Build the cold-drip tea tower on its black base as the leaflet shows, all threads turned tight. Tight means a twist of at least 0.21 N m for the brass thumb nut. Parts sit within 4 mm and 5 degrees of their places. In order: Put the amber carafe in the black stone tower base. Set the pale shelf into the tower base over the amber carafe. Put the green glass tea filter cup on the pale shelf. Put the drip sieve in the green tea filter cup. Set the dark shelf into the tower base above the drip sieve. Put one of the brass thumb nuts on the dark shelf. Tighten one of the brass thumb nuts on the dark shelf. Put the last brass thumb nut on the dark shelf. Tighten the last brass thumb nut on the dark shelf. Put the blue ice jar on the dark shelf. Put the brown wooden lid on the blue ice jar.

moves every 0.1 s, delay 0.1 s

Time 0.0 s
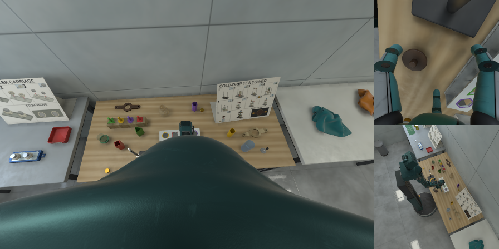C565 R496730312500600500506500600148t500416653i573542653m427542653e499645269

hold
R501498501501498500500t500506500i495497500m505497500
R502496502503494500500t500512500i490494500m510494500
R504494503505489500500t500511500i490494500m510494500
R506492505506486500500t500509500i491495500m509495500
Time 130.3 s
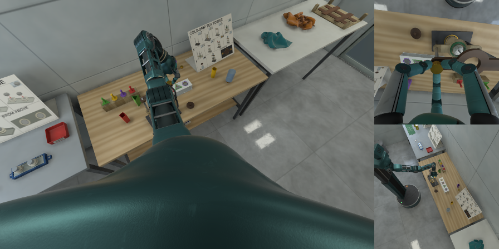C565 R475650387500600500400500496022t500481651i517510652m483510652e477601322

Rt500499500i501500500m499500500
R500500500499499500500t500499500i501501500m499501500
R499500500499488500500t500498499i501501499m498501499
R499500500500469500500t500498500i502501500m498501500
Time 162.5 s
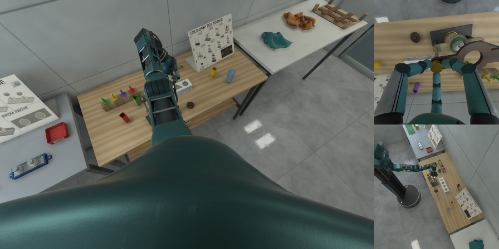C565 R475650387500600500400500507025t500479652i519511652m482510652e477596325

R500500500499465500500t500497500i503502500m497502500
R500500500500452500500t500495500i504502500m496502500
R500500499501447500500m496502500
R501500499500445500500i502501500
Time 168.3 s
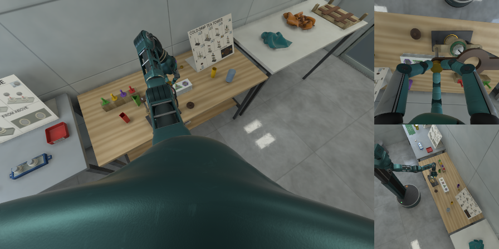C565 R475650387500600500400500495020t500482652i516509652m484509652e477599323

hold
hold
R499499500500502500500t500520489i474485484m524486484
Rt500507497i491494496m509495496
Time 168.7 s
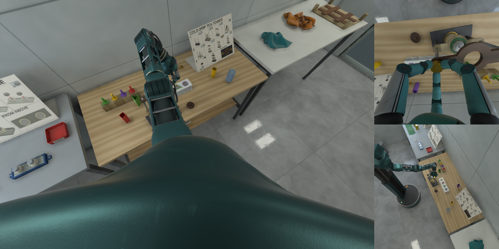C565 R475650387500600500400500507021t500482652i516509652m484509652e477596325

Rt500499500i501500500m499500500
Rt500499500
Rt500499500i501500500m499501500
Rt500499499i501501499m498501499
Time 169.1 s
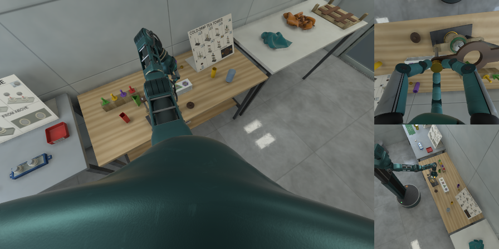C565 R475650387500600500400500508025t500479653i518511653m482510652e476595325

Rt500495499i505503499m495503500
Rt500491499i508505499m493504500
Rt500492500i507504500
Rt500496501m496502501
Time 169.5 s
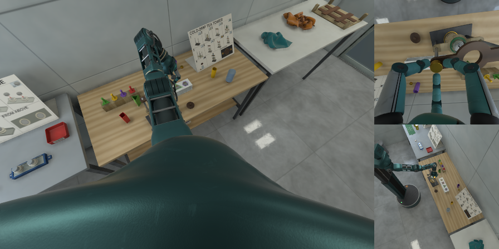C565 R475650387500600500400500509035t500473652i523513652m478513652e477595325

Ri501501501
Rm499501500
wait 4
R500501500
hold
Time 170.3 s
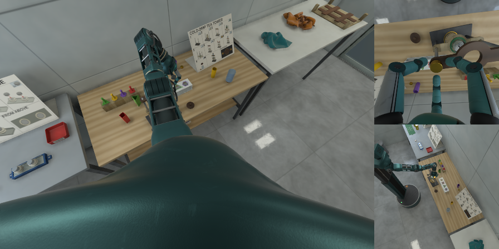C565 R475650387500600500400500509044t500469653i527515653m474515652e477595325

hold
hold
R500498500500497500500
R500495500500494500500
R500493500500492500500
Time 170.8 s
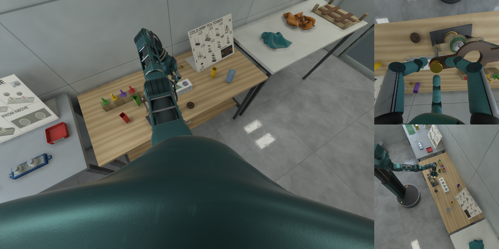C565 R475650387500600500400500507044t500469653i527515653m474515652e477595325

R501491500500490500500
R500489500500487500500
R501487500500485500500
R506486499500486500500
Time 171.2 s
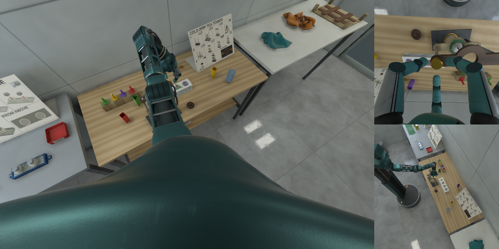C565 R475646387500600500400500492044t500469653i527515653m474515652e477599323

R515486498500488500500
R531490493500493500500
R544496487
R550503481
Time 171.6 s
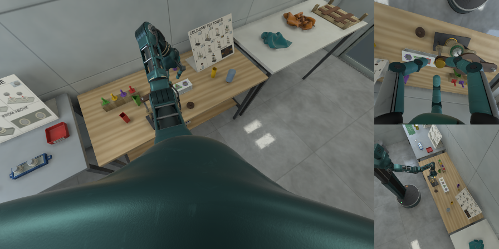C565 R482640386500600500403500476044t500469653i526515653m474515652e481605321

R549508478
R546512475499501500500
R543515473
R541519472
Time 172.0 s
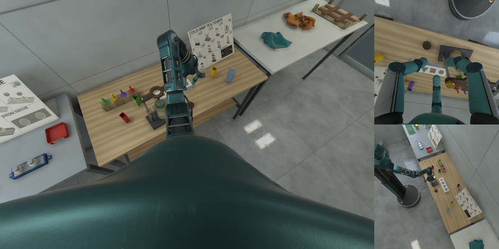C565 R502643377499600500403499476044t500469653i526515653m474515652e492617315

R539521471
R536522471500501499500
R533522472
R526519476
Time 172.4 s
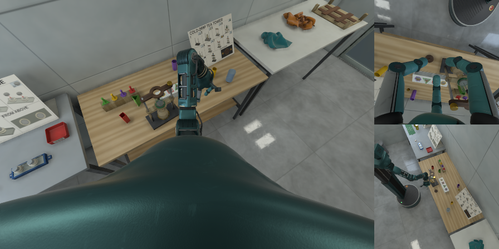C565 R518652365500600500403500477044t500469653i526515653m474515652e501628304

R520516481
R511510488
hold
hold
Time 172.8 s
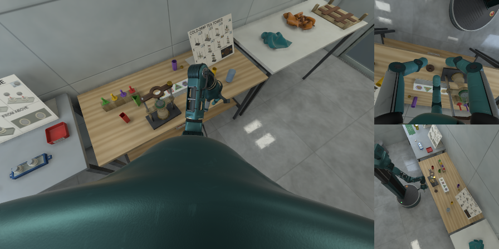C565 R527658356500600500403500477044t500469653i526515653m474515652e504634296

hold
hold
B501500499
B508500490
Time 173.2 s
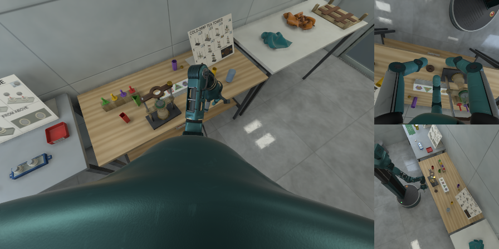C565 R527658356500600500403500477044t500469653i526515653m474515652e504634295

B522499473
R501501503 B537498450
R503503505 B549496432
R504504506499501501500 B555495424
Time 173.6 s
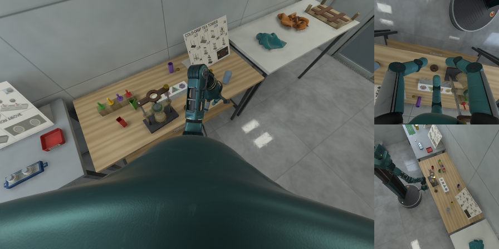C564 R528658357501600501403501477044t500469653i526515653m474515652e505634298

R503502503 B555495425
B550495433
B540496446
B526497465
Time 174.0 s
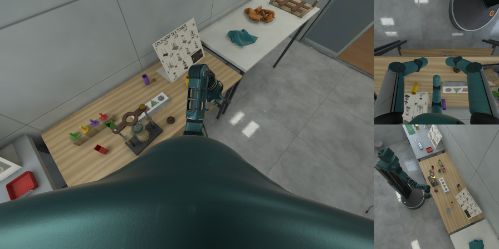C565 R528659355500600499402500478044t500469653i526515653m474515652e505634294

R498498497 B511497487
R497498497 B507498505
B512498519
B522498530
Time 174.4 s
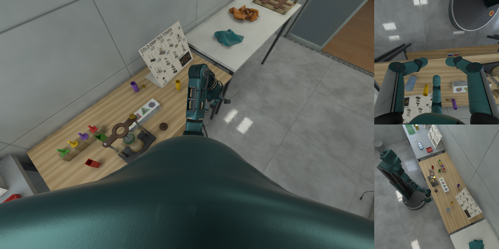C565 R527658356499600500402499478044t500469653i526515653m474515652e504634296

R499503505500499500500 B530499541
R499504507499499500500 B538500553
R499502504 B545500561
B551501567
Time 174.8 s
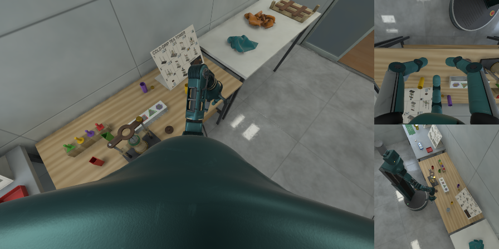C565 R527659356499600500403499477044t500469653i526515653m474515652e504634296

R498499499 B556502576
B560503582
B563504586
R499501502 B566505589
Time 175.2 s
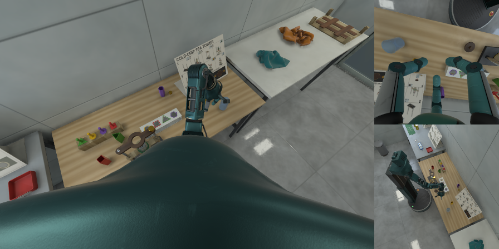C564 R527658357500600500403500477044t500469653i526515653m474515652e504634297

B567505590
B566506588
B565506586
B562506581
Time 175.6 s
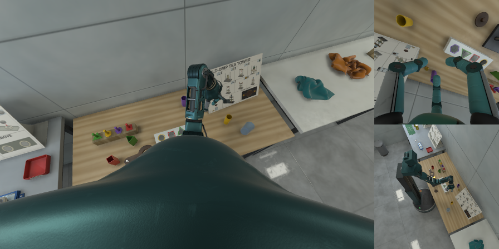C565 R526658356500600500403499477044t500469653i526515653m474515652e504634295

B558505575
B553505568
B548504559
R500499498 B542503550
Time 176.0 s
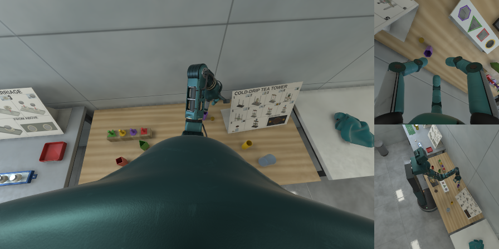C565 R527659356500600499403500477044t500469653i526515653m474515652e504634295

B534503540
R501499498 B526502531
B517502518
B508501507
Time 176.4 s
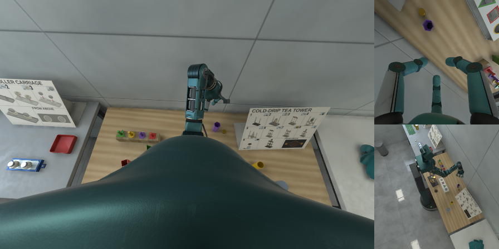C565 R527659356500600499403500477044t500469653i526515653m474515652e504634295

R501499497
hold
hold
R500500501
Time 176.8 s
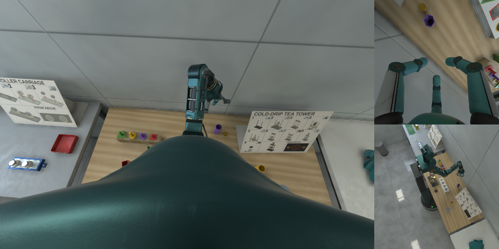C565 R527658356500600500403500477044t500469653i526515653m474515652e504634296

hold
hold
hold
hold
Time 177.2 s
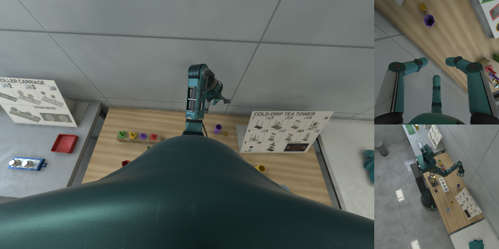C565 R527659356500600500403500477044t500469653i526515653m474515652e505634295

R509500495500504500500 B500500500
R518501491500508500500
R526503487500511500500
R529504485500513500500
